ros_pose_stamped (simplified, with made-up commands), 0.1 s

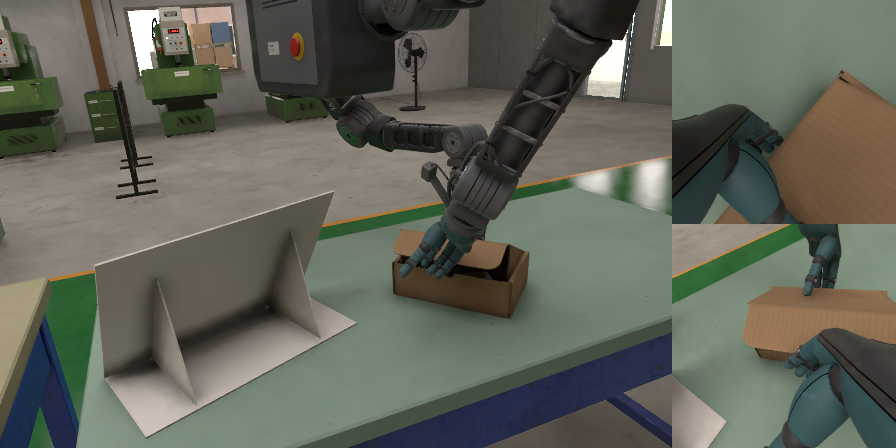R -10 -289 136, -49 41 -77, 85 44 -30, 96, tips 15 -12 123, 21 106 124, 4 106 125, -12 107 122. L 208 -184 89, -63 -19 -75, -75 -10 66, 96, tips 15 11 123, 21 -105 124, 4 -106 126, -12 -107 122. Base. Camera -525 -903 521, 47 81 -35, 85 -52 -7
right_pose: {position: {x: -0.0100, y: -0.2895, z: 0.1364}, orientation: {x: -0.528, y: -0.779, z: -0.035, w: 0.336}}
right_gripper: {position: 0.0960}
right_thumb: {thumb_x: 0.0152, thumb_y: -0.0123, thumb_z: 0.1229}
right_index: {index_x: 0.0208, index_y: 0.1063, index_z: 0.1240}
right_middle: {middle_x: 0.0036, middle_y: 0.1060, middle_z: 0.1253}
right_ring: {ring_x: -0.0123, ring_y: 0.1071, ring_z: 0.1216}
left_pose: {position: {x: 0.2084, y: -0.1842, z: 0.0886}, orientation: {x: 0.716, y: -0.602, z: -0.191, w: 0.297}}
left_gripper: {position: 0.0960}
left_thumb: {thumb_x: 0.0149, thumb_y: 0.0112, thumb_z: 0.1232}
left_index: {index_x: 0.0209, index_y: -0.1052, index_z: 0.1244}
left_middle: {middle_x: 0.0042, middle_y: -0.1060, middle_z: 0.1255}
left_ring: {ring_x: -0.0121, ring_y: -0.1073, ring_z: 0.1216}
base: {forward: 0.0000, left: 0.0000, turn_left: 0.000}

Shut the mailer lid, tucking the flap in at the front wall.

right_pose: {position: {x: 0.0011, y: -0.2835, z: 0.1324}, orientation: {x: -0.526, y: -0.785, z: -0.051, w: 0.324}}
right_thumb: {thumb_x: 0.0152, thumb_y: -0.0122, thumb_z: 0.1230}
right_index: {index_x: 0.0207, index_y: 0.1069, index_z: 0.1237}
right_middle: {middle_x: 0.0037, middle_y: 0.1059, middle_z: 0.1252}
right_ring: {ring_x: -0.0122, ring_y: 0.1069, ring_z: 0.1215}
left_pose: {position: {x: 0.2095, y: -0.1837, z: 0.0918}, orientation: {x: 0.706, y: -0.596, z: -0.209, w: 0.319}}
left_thumb: {thumb_x: 0.0153, thumb_y: 0.0126, thumb_z: 0.1231}
left_index: {index_x: 0.0209, index_y: -0.1063, index_z: 0.1248}
left_middle: {middle_x: 0.0044, middle_y: -0.1063, middle_z: 0.1248}
left_ring: {ring_x: -0.0122, ring_y: -0.1080, ring_z: 0.1212}
base: {forward: 0.0001, left: 0.0000, turn_left: 0.000}
